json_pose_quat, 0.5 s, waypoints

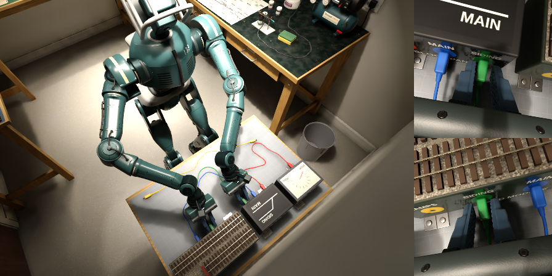R 678 -241 48, 64 -1 -76, -2 -100 0, 21. L 678 -69 49, 66 0 -76, 0 -100 0, 21. Base. Camera 847 -353 1057, -43 29 -86, 60 80 -3
{"right": {"position": [0.678, -0.241, 0.048], "rotation": [0.004, 0.939, -0.011, 0.343], "gripper": 0.021}, "left": {"position": [0.678, -0.069, 0.049], "rotation": [0.000, 0.937, -0.002, 0.350], "gripper": 0.021}, "base": [0.000, 0.000, 0.000]}

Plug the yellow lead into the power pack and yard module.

{"right": {"position": [0.669, -0.242, 0.061], "rotation": [0.016, 0.938, -0.046, 0.342], "gripper": 0.033}, "left": {"position": [0.670, -0.066, 0.062], "rotation": [-0.009, 0.937, 0.021, 0.350], "gripper": 0.033}}
